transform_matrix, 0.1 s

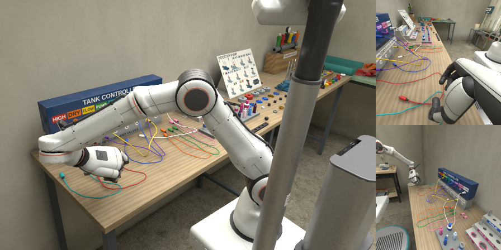R 532 293 90, 48 -17 -86, -34 -94 0, 27, tips 24 33 154, 23 100 156, 9 62 106, -14 58 93, -31 56 85. Base. Camera -294 652 746, 66 -60 -46, -65 -76 6
matrix: 0.811 -0.335 0.479 0.532 -0.287 -0.942 -0.172 0.293 0.509 0.002 -0.861 0.090; gripper: 0.027; thumb: 0.024 0.033 0.154; index: 0.023 0.100 0.156; middle: 0.009 0.062 0.106; ring: -0.014 0.058 0.093; little: -0.031 0.056 0.085
base: 0.000 0.000 0.000

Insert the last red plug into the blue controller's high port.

matrix: 0.812 -0.319 0.489 0.557 -0.271 -0.948 -0.167 0.289 0.516 0.003 -0.856 0.112; thumb: 0.024 0.033 0.155; little: -0.030 0.056 0.084
